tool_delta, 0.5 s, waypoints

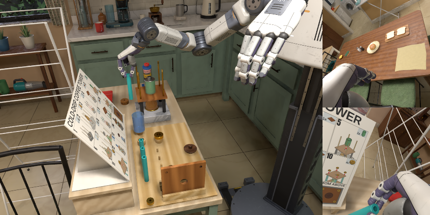R -170 444 1019, 0 100 -3, -96 1 28, 10, tips 16 33 124, 23 58 125, 6 58 125, -10 42 56, -22 42 51. L 191 211 486, 0 100 0, 76 0 64, 96, tips 15 12 123, 21 -106 124, 4 -106 125, -13 -107 122, -28 -104 102. Base. Camera 773, -3 52 85, 100 5 0

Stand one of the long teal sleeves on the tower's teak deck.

R386538438501499488490t501520493i498489496m499490495r500500500l501499501 L500500500 B500500500
